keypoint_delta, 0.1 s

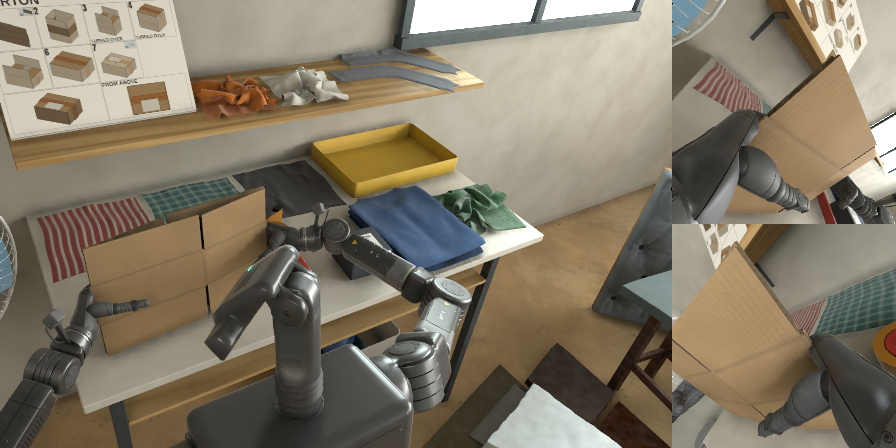R -128 871 1030, -75 25 -61, -64 -1 77, 94, tips 15 -8 124, 21 101 126, 4 101 125, -13 101 121, -28 100 105. L -338 842 850, 75 1 66, 66 1 -75, 94, tips 15 8 124, 21 -101 125, 4 -101 125, -13 -101 122, -28 -100 104. Base. Camera 1805, 6 60 80, 99 -10 0

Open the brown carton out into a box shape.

R490503497510500495503501490t500500500i500501500m500500500r500500500l500501500 L510505500497497505502498497t500499500i500501500m500500500r500500500l500500500 B500500500
